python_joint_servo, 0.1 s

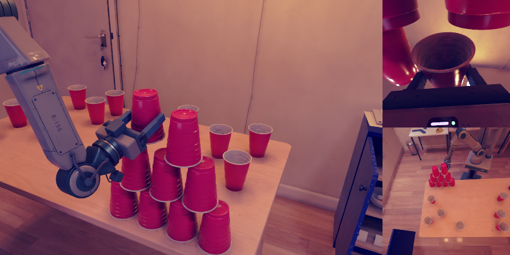R joints 48 39 -5 122 -57 -103 19, 521 -288 327, 92 19 35, -20 98 0, 73. Torso joints 485. Base. Camera 133 -866 620, 62 66 -43, 74 -67 3
arm.servo_j([0.834, 0.676, -0.089, 2.134, -0.997, -1.804, 0.330])
arm.gripper.move(0.073)
torso.move(0.485)
base.move(0.000, 0.000, 0.000)

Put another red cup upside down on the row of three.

arm.servo_j([0.835, 0.697, -0.088, 2.125, -0.997, -1.810, 0.321])
arm.gripper.move(0.072)
